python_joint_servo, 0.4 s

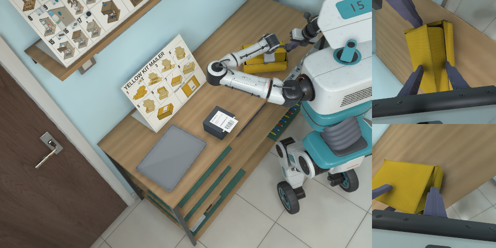R joints 103 25 -101 118 69 -65 118, 452 17 83, 42 29 -86, -21 -89 -40, 0. L joints 107 55 -101 134 70 -70 -24, 446 152 106, 50 -17 -85, -81 27 -53, 62. Torso joints 252. Base. Camera -659 738 1400, 56 -4 -83, -31 -94 -15
right.servo_j([1.790, 0.430, -1.758, 2.064, 1.211, -1.139, 2.064])
right.gripper.move(0.000)
left.servo_j([1.860, 0.957, -1.766, 2.346, 1.215, -1.229, -0.416])
left.gripper.move(0.062)
torso.move(0.252)
base.move(0.000, 0.000, 0.000)

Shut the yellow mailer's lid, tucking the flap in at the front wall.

right.servo_j([1.782, 0.419, -1.770, 2.051, 1.210, -1.142, 2.062])
left.servo_j([1.863, 0.917, -1.762, 2.272, 1.355, -1.273, -0.483])
left.gripper.move(0.078)
